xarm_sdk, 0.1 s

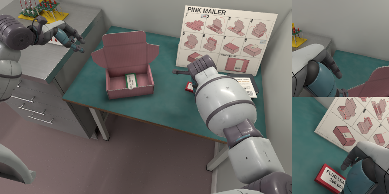R 707 -498 37, -2 -14 -99, 98 -18 0, 47, tips 21 12 153, 21 103 155, 9 54 93. L 661 33 227, 23 -58 -78, -93 -37 0, 17, tips 22 -32 153, 23 -84 155, 9 -54 93. Base. Camera 103 -372 740, 56 12 -82, 21 -98 0
right.set_servo_cartesian([706.9, -497.6, 36.7, 179.7, 7.9, 79.7])
right.set_gripper_position(334)
right.move_thumb(21.3, 11.6, 153.4)
right.move_index(21.3, 103.4, 154.7)
right.move_middle(8.7, 54.0, 92.8)
left.set_servo_cartesian([660.8, 33.0, 226.8, 179.8, -38.8, -68.3])
left.set_gripper_position(119)
left.move_thumb(21.6, -32.3, 153.0)
left.move_index(22.8, -84.1, 154.8)
left.move_middle(8.6, -54.5, 93.1)
base.move(0.0, 0.0, 0.0)

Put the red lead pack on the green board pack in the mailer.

right.set_servo_cartesian([706.6, -498.2, 24.6, 179.7, 7.9, 79.6])
right.set_gripper_position(232)
right.move_thumb(21.3, 22.1, 153.4)
right.move_index(21.3, 92.5, 154.7)
right.move_middle(8.7, 54.0, 92.4)
left.set_servo_cartesian([660.8, 32.9, 227.1, 179.9, -38.8, -68.3])
left.set_gripper_position(117)
left.move_thumb(21.4, -32.1, 153.0)
left.move_index(22.9, -83.9, 154.7)
left.move_middle(8.8, -54.4, 93.4)
